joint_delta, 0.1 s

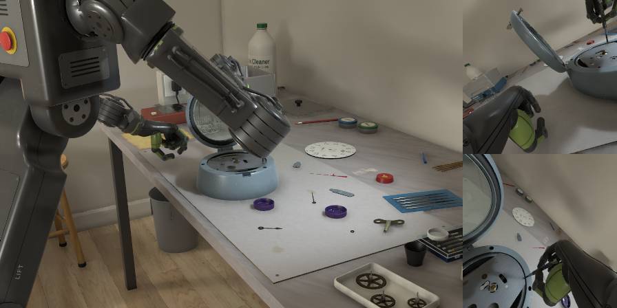R joints 29 39 -50 118 6 -93 71, 461 -213 120, 6 -8 -99, 93 -36 9, 0, tips 18 36 106, 20 53 108, 7 45 63, -10 43 56, -22 42 51. L joints 44 43 -92 103 -17 -37 97, 450 78 26, 22 -29 -93, -91 29 -31, 3, tips 17 -34 107, 18 -60 107, 6 -43 74, -10 -40 66, -21 -39 59. Torso joints 471. Base. Camera -620 -997 554, 73 60 -33, 62 -78 -4

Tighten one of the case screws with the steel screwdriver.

R511428502459444372578500t502512494i502488492r500500500l500500500 L501500500501501499500501t500500500i500500500m500500499r500500500l500500500 B500500500
